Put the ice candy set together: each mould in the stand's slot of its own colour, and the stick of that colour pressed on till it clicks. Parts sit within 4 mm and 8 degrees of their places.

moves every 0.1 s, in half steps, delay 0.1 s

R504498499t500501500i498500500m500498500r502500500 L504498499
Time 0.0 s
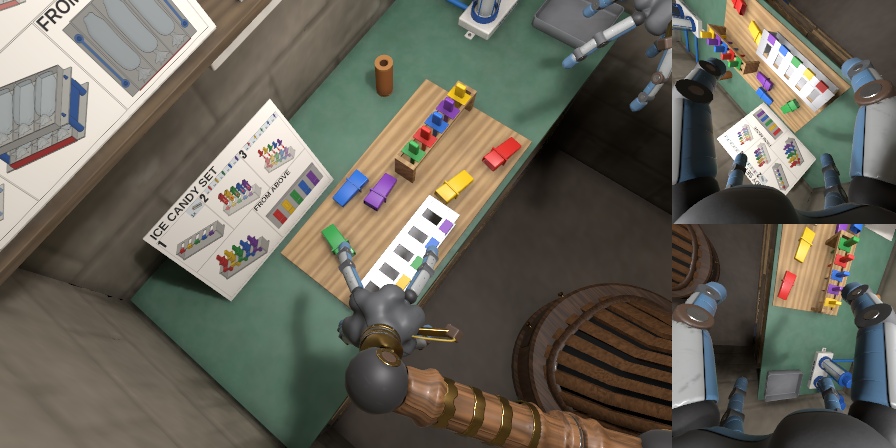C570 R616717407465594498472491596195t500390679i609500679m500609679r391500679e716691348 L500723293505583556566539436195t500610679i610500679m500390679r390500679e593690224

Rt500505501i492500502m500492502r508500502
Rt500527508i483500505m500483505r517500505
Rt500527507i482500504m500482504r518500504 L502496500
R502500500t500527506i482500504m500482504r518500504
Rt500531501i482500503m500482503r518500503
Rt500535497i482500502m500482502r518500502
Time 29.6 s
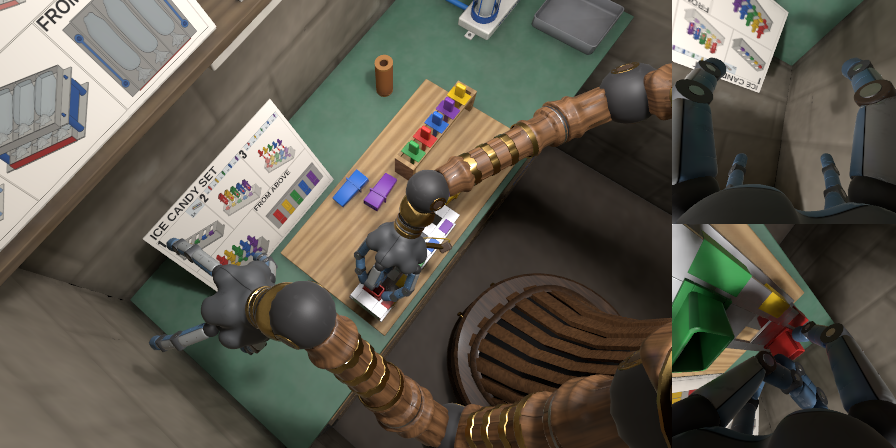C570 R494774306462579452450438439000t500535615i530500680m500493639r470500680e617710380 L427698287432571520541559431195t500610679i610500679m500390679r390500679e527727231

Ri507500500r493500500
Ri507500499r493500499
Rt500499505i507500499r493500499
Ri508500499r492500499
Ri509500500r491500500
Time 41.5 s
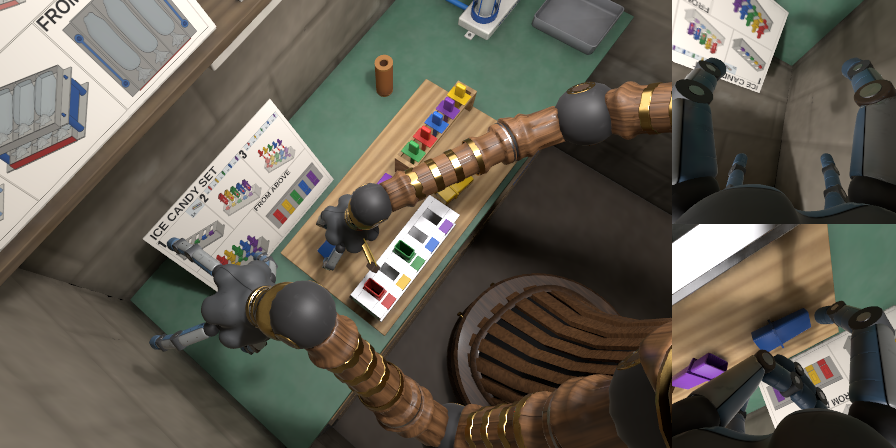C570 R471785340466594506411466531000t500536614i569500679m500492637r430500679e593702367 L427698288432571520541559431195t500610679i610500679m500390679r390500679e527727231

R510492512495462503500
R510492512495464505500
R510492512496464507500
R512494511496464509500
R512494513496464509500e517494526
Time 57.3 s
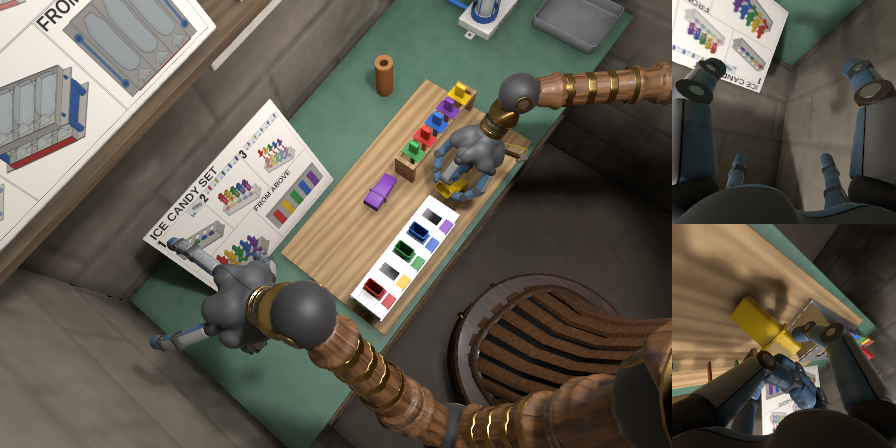C570 R539777368456582465436443448000t500534614i530499680m499493640r470500680e675714390 L427697288432571520541559431195t500610679i610500679m500390679r390500679e527727231

R485400476500492500500
R475408462500492498500e456476535
R464420447500492498500e440478530
R456430437500492500500e428484519
R450444426500494500500e422488512
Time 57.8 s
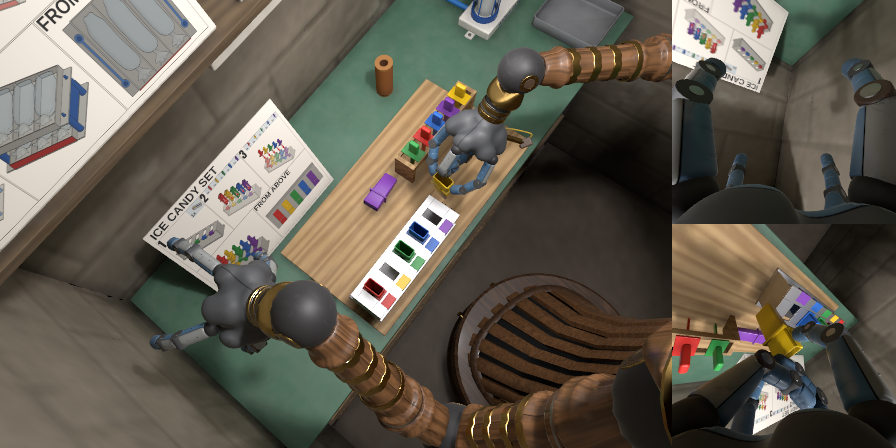C570 R532752359459583462439445444000t500534614i530499680m499493640r470500680e661708399 L427697288432571520541559431195t500610679i610500679m500390679r390500679e527727231

R447454421500494500500
R444466418500492500500
R444476416500492500500
R443486414502494502500
R442494416502494502500
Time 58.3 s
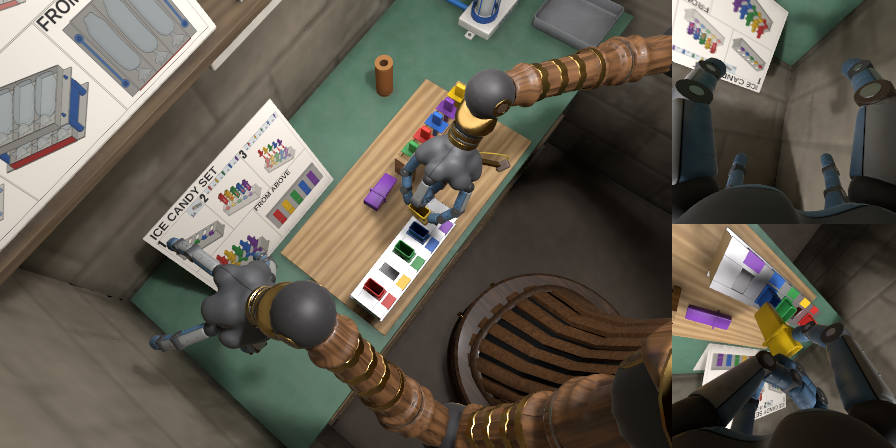C570 R518743339463584461441446440000t500534614i530499680m499493640r470500680e641705399 L427698288432571520541559431195t500610679i610500679m500390679r390500679e527727231

R444506416500494502500e415488478
R446516419500494502500
R452528428502494502500
R462536441502496502500
R477540464500496502500
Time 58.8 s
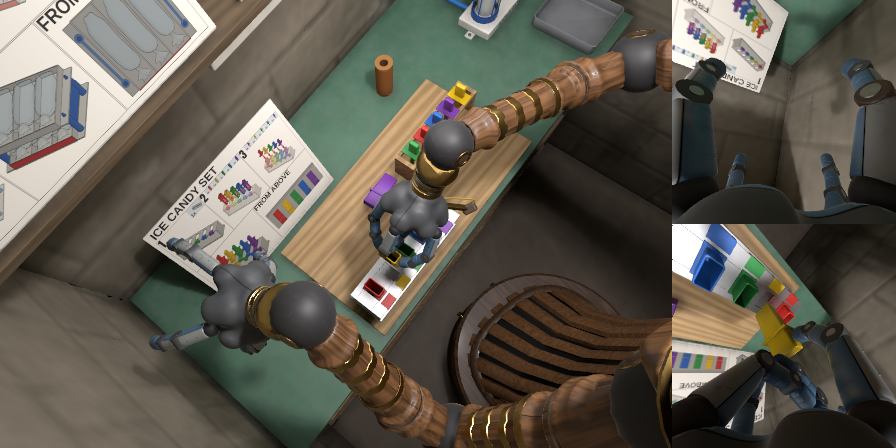C570 R502746316466585459445447435000t500534614i530499680m499493640r470500680e618703391 L427698288432571520541559431195t500610679i610500679m500390679r390500679e527727231

R489538483
R499522496
R504506501
hold
hold
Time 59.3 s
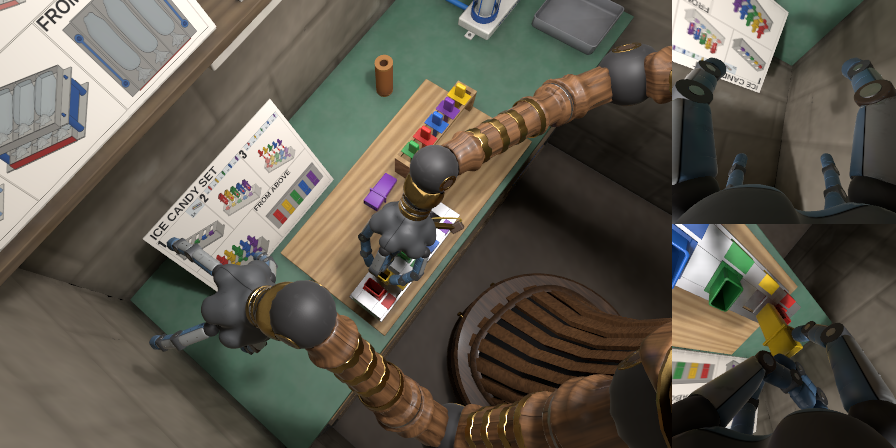C570 R498753311466584458447446434000t500534614i530499680m499494640r470500680e615704387 L427697288432571520541559431195t500610679i610500679m500390679r390500679e527727231

R507500506t500500507m501493489
R514502513t500500508
R517504516m500493489
R515504516
R510504510
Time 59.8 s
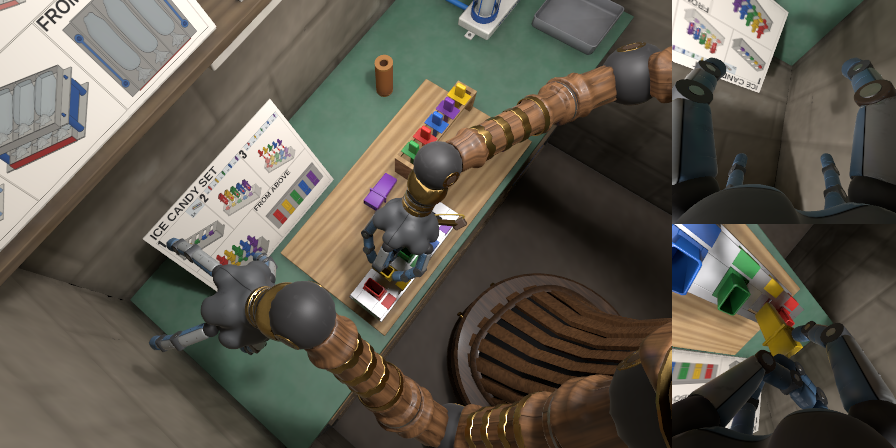C570 R501754314466584459447446434000t500535615i530499680m500493639r470500680e619705388 L427698288432571520541559431195t500610679i610500679m500390679r390500679e527727231

R506508501500500498500
R504522501
R504536501e503504497
R507540506
R510538510
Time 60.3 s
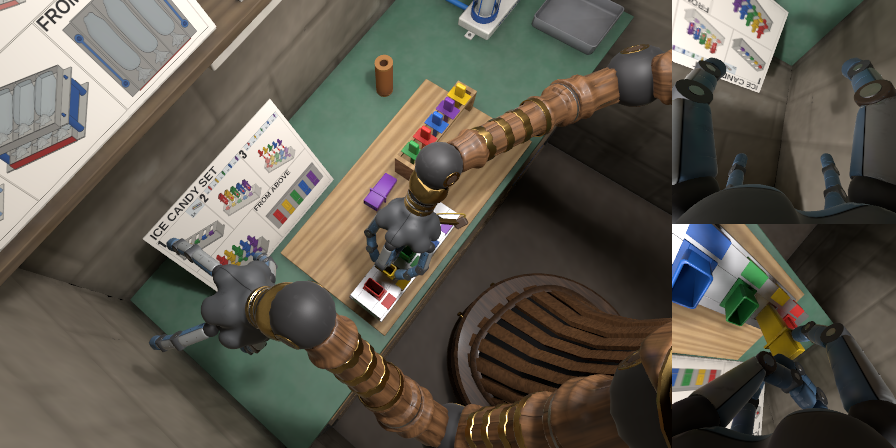C570 R501759315467585459446447434000t500535615i530500680m500493640r470500680e619706387 L427698287432571520541559431195t500610679i610500679m500390679r390500679e527727231

R512544511
R509552508i495493499r504492499
R503540503i497499499r503498499
R504528501
R504514499
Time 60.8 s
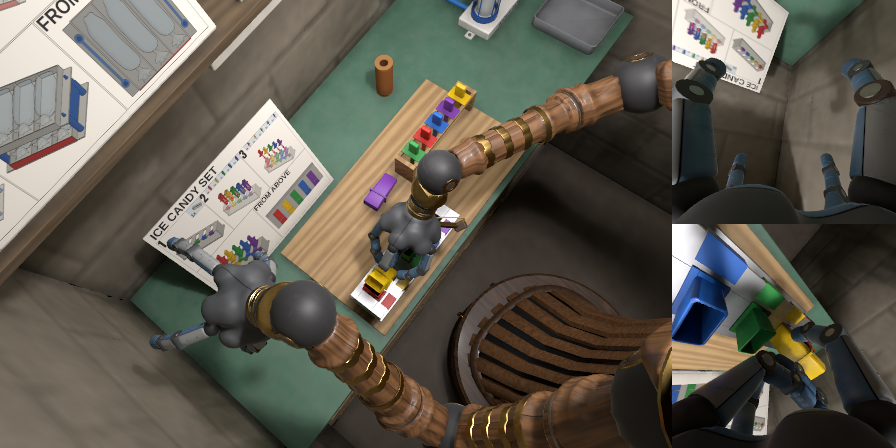C570 R503771317467585458446447434000t500535615i528499680m500493639r471499680e623710385 L427698288432571520541559431195t500610679i610500679m500390679r390500679e527727231

Rt500499505r500501500
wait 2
Rt500499506
hold
Rt500500507
hold
